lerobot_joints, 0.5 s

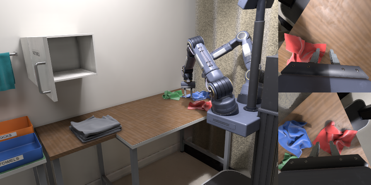R joints 12 34 20 98 -37 59 -32, 472 -209 164, -4 0 -100, -87 50 3, 34. L joints -28 50 -7 92 -15 48 -17, 475 23 120, -2 -2 -100, 78 62 -3, 34. Torso joints 537. Base. Camera -675 1281 665, 80 -54 -28, -57 -82 -6
{"right_j1.pos": 12.0, "right_j2.pos": 34.4, "right_j3.pos": 20.4, "right_j4.pos": 98.4, "right_j5.pos": -37.2, "right_j6.pos": 59.2, "right_j7.pos": -31.9, "right_grip.pos": 31, "left_j1.pos": -27.9, "left_j2.pos": 49.9, "left_j3.pos": -7.4, "left_j4.pos": 91.7, "left_j5.pos": -15.1, "left_j6.pos": 48.1, "left_j7.pos": -17.4, "left_grip.pos": 31, "t1.pos": 536.6, "forward.pos": 0.0, "left.pos": 0.0, "turn_left.pos": 0.0}

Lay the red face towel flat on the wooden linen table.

{"right_j1.pos": 12.2, "right_j2.pos": 42.1, "right_j3.pos": 22.5, "right_j4.pos": 91.9, "right_j5.pos": -41.3, "right_j6.pos": 60.7, "right_j7.pos": -47.6, "right_grip.pos": 31, "left_j1.pos": -27.5, "left_j2.pos": 52.0, "left_j3.pos": -7.0, "left_j4.pos": 89.9, "left_j5.pos": -14.7, "left_j6.pos": 48.0, "left_j7.pos": -17.5, "left_grip.pos": 31, "t1.pos": 536.6, "forward.pos": 0.0, "left.pos": -0.2, "turn_left.pos": 0.0}
